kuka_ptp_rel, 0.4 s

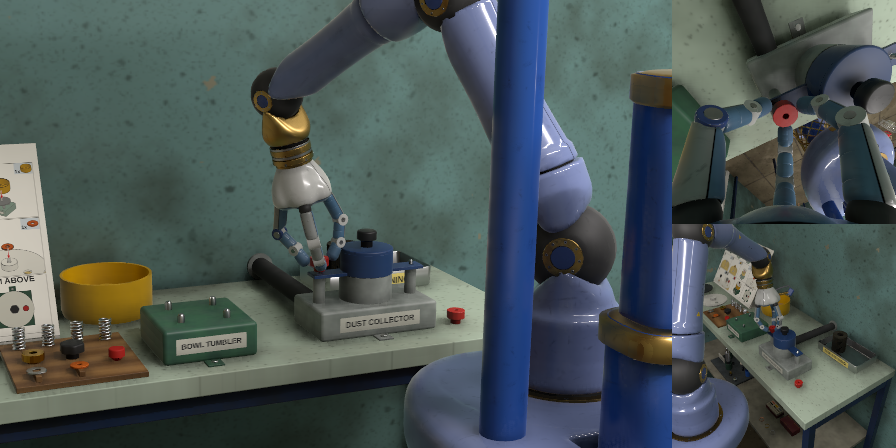R joints -50 22 -19 102 -7 65 173, 432 187 114, 2 -26 -97, -74 -65 16, 30, tips 0 -23 145, 21 12 147, -18 12 145. Torso joints 441. Base. Camera -1069 747 521, 91 -36 -22, -36 -93 1

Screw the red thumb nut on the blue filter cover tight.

PTP_REL {A1 6.14, A2 -1.19, A3 7.88, A4 -0.89, A5 -3.22, A6 1.91, A7 -41.11}
GRIP(32.9)
SET_thumb({thumb_x 0.0, thumb_y -0.7, thumb_z 1.0})
SET_index({index_x 1.4, index_y 0.8, index_z 0.0})
SET_middle({middle_x -2.2, middle_y -0.3, middle_z 0.5})
